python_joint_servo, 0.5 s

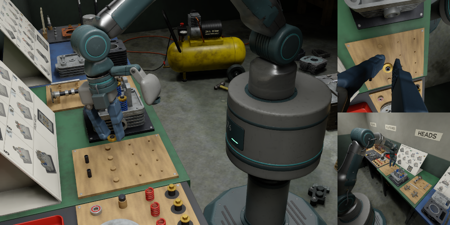R joints -18 36 85 7 65 -48, 581 204 68, -14 8 -99, -88 45 16, 23. Torso joints 53. Base. Camera 668 1071 635, -22 -83 -51, -96 27 -4
arm.servo_j([-0.308, 0.626, 1.492, 0.125, 1.131, -0.846])
arm.gripper.move(0.023)
torso.move(0.053)
base.move(0.000, 0.000, 0.000)

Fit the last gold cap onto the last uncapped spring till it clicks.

arm.servo_j([-0.175, 0.469, 1.649, 0.181, 1.051, -0.264])
arm.gripper.move(0.013)
